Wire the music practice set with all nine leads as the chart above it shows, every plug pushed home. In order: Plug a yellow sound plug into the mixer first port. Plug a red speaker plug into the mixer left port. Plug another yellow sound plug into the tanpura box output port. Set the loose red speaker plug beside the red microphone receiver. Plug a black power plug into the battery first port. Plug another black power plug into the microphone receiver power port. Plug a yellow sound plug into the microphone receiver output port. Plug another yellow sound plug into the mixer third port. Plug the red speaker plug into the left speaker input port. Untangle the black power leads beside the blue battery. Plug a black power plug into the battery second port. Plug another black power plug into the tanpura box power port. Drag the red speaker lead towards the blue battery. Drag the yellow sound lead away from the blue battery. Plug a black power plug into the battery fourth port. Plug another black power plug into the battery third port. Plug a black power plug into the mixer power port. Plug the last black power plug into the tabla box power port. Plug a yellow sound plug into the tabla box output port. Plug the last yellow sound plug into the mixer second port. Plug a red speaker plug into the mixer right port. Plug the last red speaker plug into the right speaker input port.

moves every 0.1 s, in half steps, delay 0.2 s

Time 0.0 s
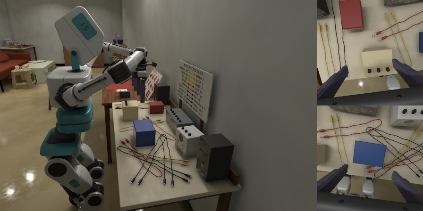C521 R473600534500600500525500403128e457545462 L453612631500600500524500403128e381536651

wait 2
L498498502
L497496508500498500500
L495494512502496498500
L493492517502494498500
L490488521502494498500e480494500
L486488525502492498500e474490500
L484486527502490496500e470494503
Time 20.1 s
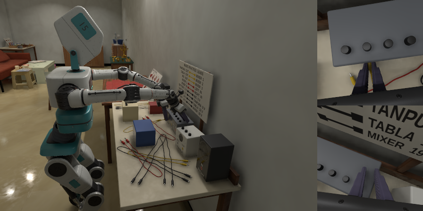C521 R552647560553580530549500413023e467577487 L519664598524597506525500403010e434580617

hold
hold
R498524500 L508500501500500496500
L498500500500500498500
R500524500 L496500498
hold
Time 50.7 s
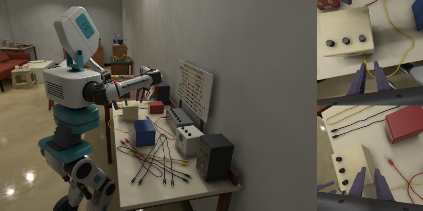C521 R465636618483596522596521483025e493565529 L422647603526597505519500402023e345552636

R559562511514420479500
R553574511515428483500
R535570507511452489500
R514556503506480495500
R504530502502494498500
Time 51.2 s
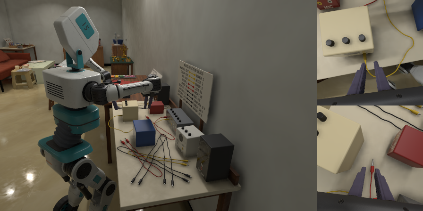C521 R480652620485597520585502552025e493576532 L421647603526597505519500402023e345552636

hold
hold
R500500500
R500504500
R500520500500504500500
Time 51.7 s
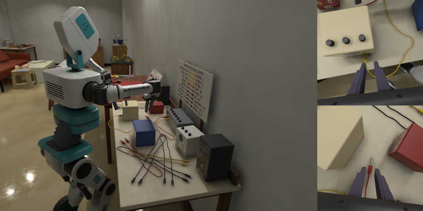C521 R481658621485597521582500557025e493580532 L421647603526597505519500402023e345552636

R502540502500508500500e500514502
R502552502500508500500e497518506
R500554502500506500500e496524504
R500546500e496518504
R500534500e496514504
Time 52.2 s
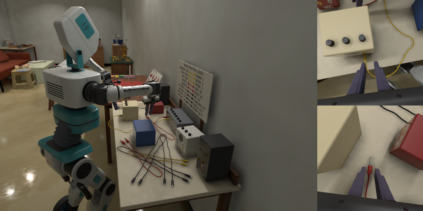C521 R482666621486597522585500552025e493583533 L421647603526597505519500402023e345552636

R500518500
hold
hold
hold
R500500500500500500474
hold
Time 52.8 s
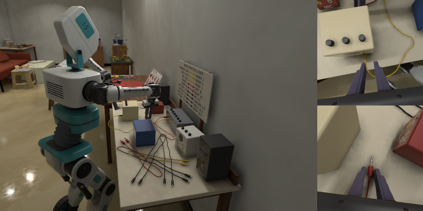C521 R481673621486597522585500552025e492587534 L421647603525597505519500402023e345552636

hold
hold
hold
hold
R502488502500502500500 L502492500
R504466502500504500500 L502480500
